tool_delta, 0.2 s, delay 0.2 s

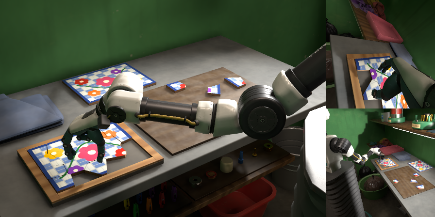R -203 682 961, -4 100 2, -97 -5 23, 59, tips 15 9 124, 24 84 126, 6 83 125, -10 40 66, -22 39 59. Base. Camera 1599, 0 49 87, 100 1 0

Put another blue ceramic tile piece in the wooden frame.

R491496499500501500500t500500500i500499500r500500500l500500500 B500502497
